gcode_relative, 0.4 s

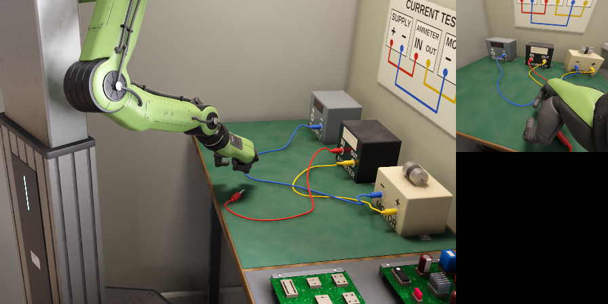R 266 -223 50, 24 40 -89, 82 -57 -3, 13, tips 17 27 106, 17 67 107, 6 43 74, -10 40 66. Base. Camera -579 -1092 670, 62 66 -43, 74 -67 4

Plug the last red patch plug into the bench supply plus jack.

G91 G1 X0.0 Y0.0 Z0.0 A0.0 B0.0 C0.0 S13.1
M100 (base) -0.1 0.0 -1.8
